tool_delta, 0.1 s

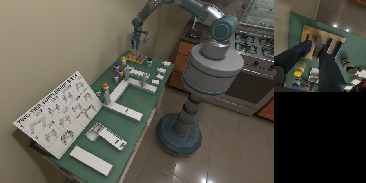R 24 741 1302, 0 100 0, 92 0 -40, 26. Base. Camera 844, 3 72 69, 100 -4 0

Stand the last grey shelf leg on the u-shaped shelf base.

R500500500500500500474
